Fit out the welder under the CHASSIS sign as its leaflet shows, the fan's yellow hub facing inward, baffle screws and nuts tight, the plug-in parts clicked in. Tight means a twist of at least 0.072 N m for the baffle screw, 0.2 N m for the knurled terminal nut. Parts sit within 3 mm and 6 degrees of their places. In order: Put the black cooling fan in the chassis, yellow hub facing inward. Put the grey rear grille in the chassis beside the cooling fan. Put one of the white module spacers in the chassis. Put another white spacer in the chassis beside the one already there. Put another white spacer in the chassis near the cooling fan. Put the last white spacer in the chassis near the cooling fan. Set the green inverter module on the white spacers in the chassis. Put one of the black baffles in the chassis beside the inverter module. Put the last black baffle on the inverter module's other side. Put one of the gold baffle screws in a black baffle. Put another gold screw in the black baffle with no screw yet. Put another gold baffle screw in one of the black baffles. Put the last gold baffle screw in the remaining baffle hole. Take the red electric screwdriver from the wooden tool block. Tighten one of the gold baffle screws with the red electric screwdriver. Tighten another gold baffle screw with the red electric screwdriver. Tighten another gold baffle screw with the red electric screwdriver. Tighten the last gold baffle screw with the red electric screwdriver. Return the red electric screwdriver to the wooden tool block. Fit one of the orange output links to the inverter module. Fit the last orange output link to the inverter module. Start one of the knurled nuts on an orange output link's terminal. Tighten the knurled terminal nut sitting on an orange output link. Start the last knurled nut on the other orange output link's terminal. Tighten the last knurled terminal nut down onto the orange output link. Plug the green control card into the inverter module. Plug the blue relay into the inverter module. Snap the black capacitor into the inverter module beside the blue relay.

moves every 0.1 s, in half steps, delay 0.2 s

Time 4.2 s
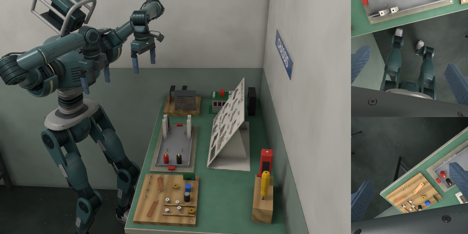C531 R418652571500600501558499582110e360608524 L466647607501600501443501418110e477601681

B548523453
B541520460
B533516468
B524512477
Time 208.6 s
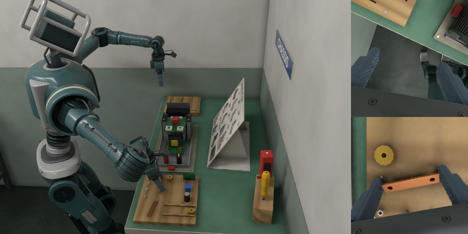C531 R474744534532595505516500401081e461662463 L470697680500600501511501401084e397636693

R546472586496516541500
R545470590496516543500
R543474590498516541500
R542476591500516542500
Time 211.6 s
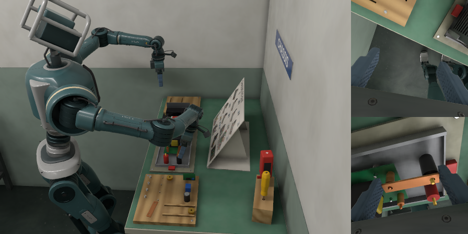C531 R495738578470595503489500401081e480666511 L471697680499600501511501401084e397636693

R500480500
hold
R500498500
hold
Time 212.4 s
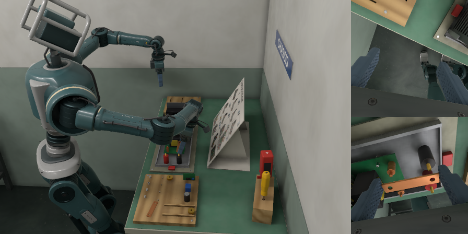C531 R495733578470595503489500401081e481664510 L470697680500600501511501401084e397636693

R501522498
R500516500
R500512500
R500512500
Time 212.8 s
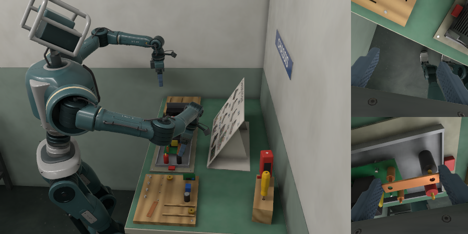C531 R495737578470595503490500401081e480666511 L470697680500600501511501401084e397636693

R500514500
R500514500
R500510500
hold
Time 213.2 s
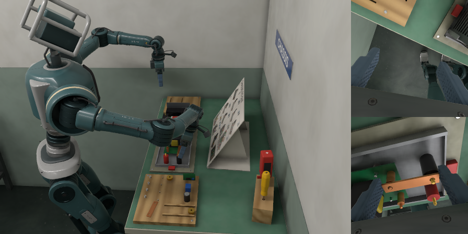C531 R495740578470595502490499401081e480667512 L470697680500600501511501401084e397636693

R499506502501500498500
hold
hold
R499506502502500501510
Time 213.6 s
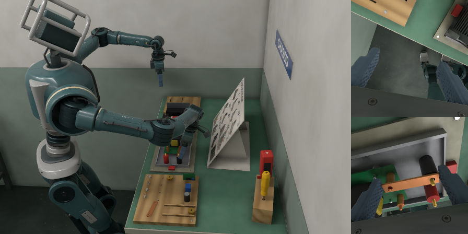C531 R496740578471596501490498401081e480667512 L470697680500600501511501401084e397636693

R499506502502500501507
R498504501
hold
R500494500
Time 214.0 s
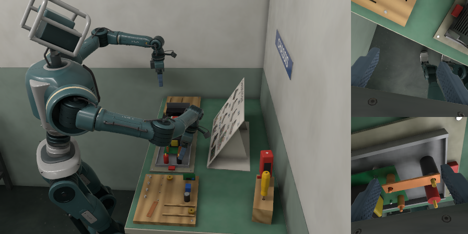C531 R495741578470595502490499401088e480668512 L470697680500600501511501401084e397636693

R500474500
R500448500
R501422498
R496410491501496498500
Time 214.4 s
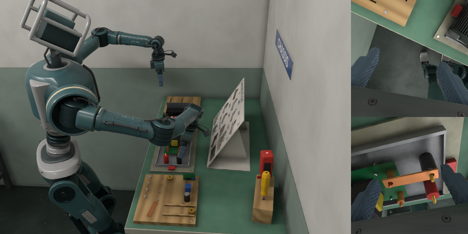C531 R495735578470596502490499401088e480665511 L470697680500600501511501401084e397636693

R486432461503480497500
R473468428504464493460
R465500406505456491460e483484408
R464518402507454492460
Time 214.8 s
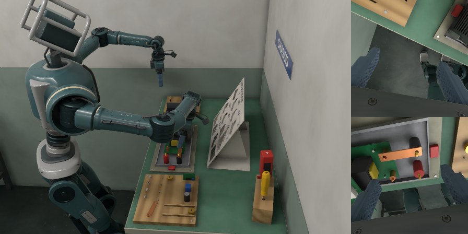C531 R492721570474596500504501400083e480658500 L470697680500600501511501401084e397636693

R463526398506450493460
R463528400504450493463
R465526400505452491500
R464524402505454491500
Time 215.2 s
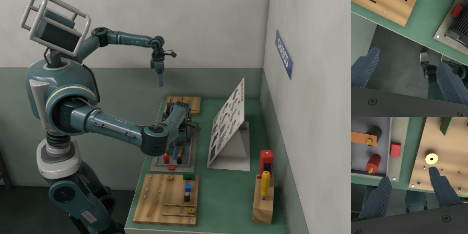C531 R484726548481598496539504408047e474657480 L470697680500600501511501401084e397636693

R464524402505452491500
R464524402507452492500
R464526402507452492500
R463526404505454491500
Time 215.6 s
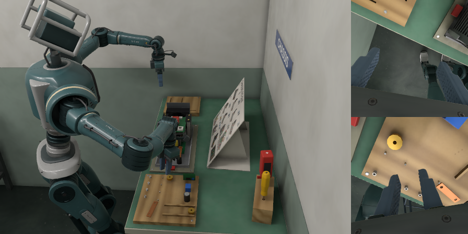C531 R476731527489599496570504428028e460655460 L470697680500600501511501401084e397636693

R464524402505452491500
R463524404505454491500
R470520423504462493500
R478514446504472495500
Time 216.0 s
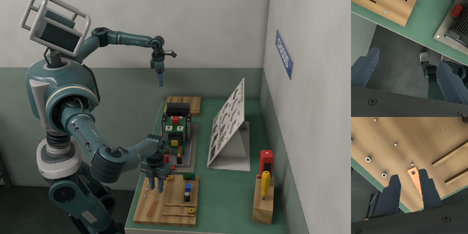C531 R468736506498600498590501457028e440650446 L470697680500600501511501401084e397636693

R489506472501484498500
R497502489
hold
hold
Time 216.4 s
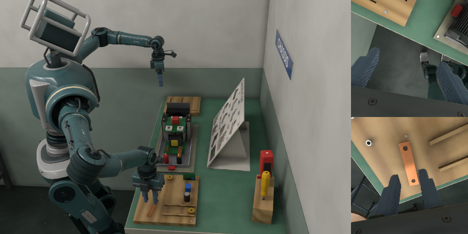C531 R465738499500600499595499470028e432647442 L470697680500600501511501401084e397636693

R501522502
R501544502
R502550501
R502542501
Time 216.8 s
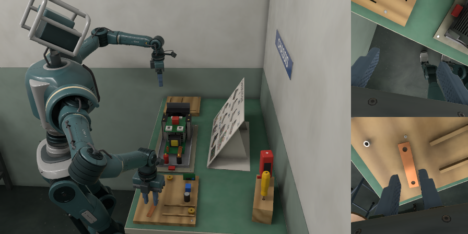C531 R465742499500600499595500469028e435648443 L470697680500600501511501401084e397635693

R499526502
R500512500
R500508500
R500508500500500500472
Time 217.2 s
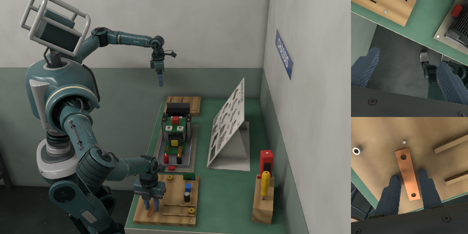C531 R465748499500600499595500469028e438650444 L470697680500600501511501401084e397635693

hold
hold
hold
hold
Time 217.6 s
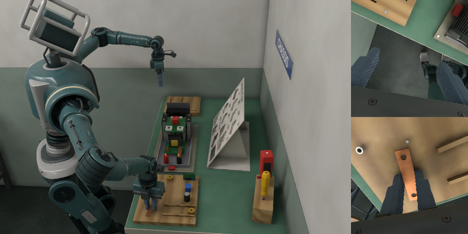C531 R465748499500600500595500469017e437650444 L470697680500600501511501401084e397636693

hold
R502486499
R505466506
R509462542500498500500
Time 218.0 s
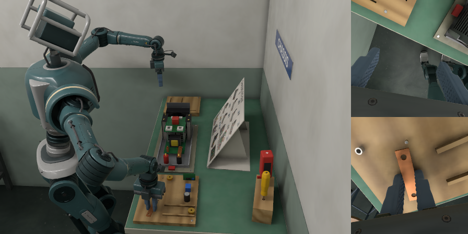C531 R465747499500600499595500469017e437650444 L470697680500600501511501401084e397636693

R512470579500494500500
R515478600500492500500e580524546
R517482605500492500500e587526559
R518480603500492500500
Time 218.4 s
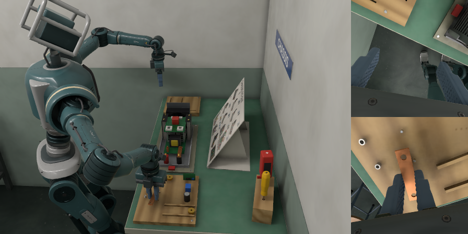C531 R467740513500600500596500473017e446653449 L470697680500600501511501401084e397635693

R514482602502494501500
R515480604502494501500
R515480606500492500500
R516482603500492500500
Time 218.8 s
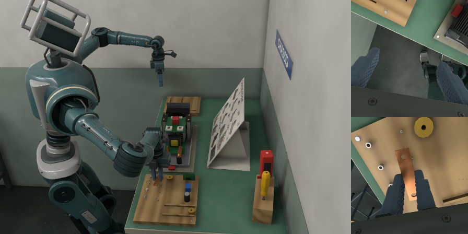C531 R471736535500600500597500478017e463658465 L470697680500600501511501401084e397636693

R516482603502492499500
R515480604502492499500e547504597
R514480602500492500500e540498597
R516480603500492500500
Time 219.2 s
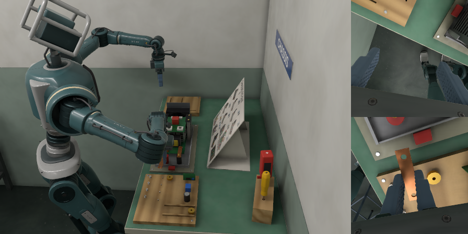C531 R474732558500600500599500484017e475661485 L470697680500600501511501401084e397636693

R514484596502492501500
R510498572
R506514543501496498500
R503514520
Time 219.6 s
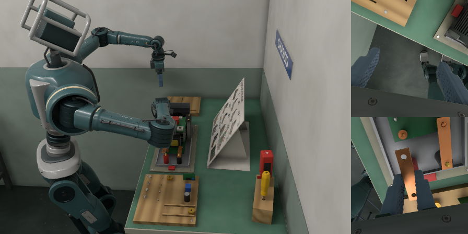C531 R478730577500600500599500489017e480661504 L470697680500600501511501401084e397635693

hold
hold
R500500500
hold
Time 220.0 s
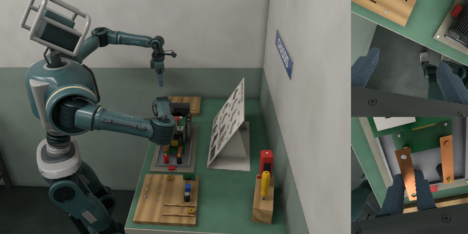C531 R478732580501600500599499490017e481662507 L470697680500600501511501401084e397635693

R502506499502500501500
R505516497504502501500
R505520497504502501500
R502518499
R500514500
